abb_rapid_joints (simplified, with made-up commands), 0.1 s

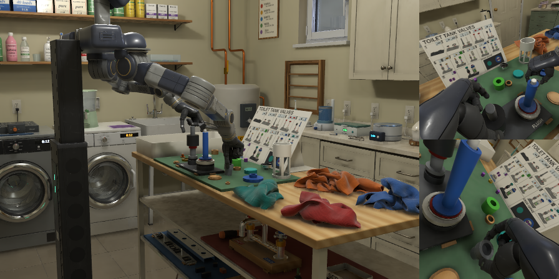R joints 59 72 -114 90 70 -31 -1, 498 -192 59, 0 0 -100, 77 64 -1, 17, tips 16 26 124, 23 70 126, 6 45 63, -10 42 56, -22 42 51. L joints 52 73 -103 115 45 -48 74, 442 45 184, -9 -41 -91, -98 20 0, 47, tips 14 -4 124, 15 -88 126, 6 -43 74, -10 -40 66, -21 -39 60. Torso joints 703. Base. Camera -468 -1840 451, 46 87 -15, 88 -47 0
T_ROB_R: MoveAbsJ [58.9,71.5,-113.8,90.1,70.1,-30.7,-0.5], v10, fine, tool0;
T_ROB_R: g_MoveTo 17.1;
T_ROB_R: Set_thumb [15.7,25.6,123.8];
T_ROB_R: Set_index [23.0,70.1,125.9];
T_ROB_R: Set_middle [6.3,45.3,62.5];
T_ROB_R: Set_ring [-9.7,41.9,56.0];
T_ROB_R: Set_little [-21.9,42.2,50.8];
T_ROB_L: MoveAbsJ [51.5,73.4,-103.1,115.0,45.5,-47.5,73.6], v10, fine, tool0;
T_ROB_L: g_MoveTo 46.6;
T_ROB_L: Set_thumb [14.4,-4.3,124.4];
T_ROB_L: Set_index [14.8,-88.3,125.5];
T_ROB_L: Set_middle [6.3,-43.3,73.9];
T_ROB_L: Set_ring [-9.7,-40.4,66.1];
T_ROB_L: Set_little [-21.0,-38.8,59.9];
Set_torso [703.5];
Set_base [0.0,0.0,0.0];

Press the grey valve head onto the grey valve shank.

T_ROB_R: MoveAbsJ [59.6,76.7,-111.0,95.0,72.5,-34.1,2.0], v300, fine, tool0;
T_ROB_R: g_MoveTo 2.6;
T_ROB_R: Set_thumb [20.7,56.5,111.9];
T_ROB_R: Set_index [20.6,37.1,111.8];
T_ROB_R: Set_middle [6.3,44.5,63.1];
T_ROB_R: Set_ring [-10.3,42.4,56.0];
T_ROB_R: Set_little [-21.5,42.2,50.6];
T_ROB_L: MoveAbsJ [55.7,80.2,-105.5,111.8,61.6,-37.2,57.5], v300, fine, tool0;
T_ROB_L: g_MoveTo 41.6;
T_ROB_L: Set_thumb [15.4,-9.8,124.4];
T_ROB_L: Set_index [15.8,-83.8,125.5];
T_ROB_L: Set_middle [6.3,-43.8,73.2];
T_ROB_L: Set_ring [-9.8,-40.5,65.8];
T_ROB_L: Set_little [-21.0,-38.8,58.4];
Set_torso [704.4];
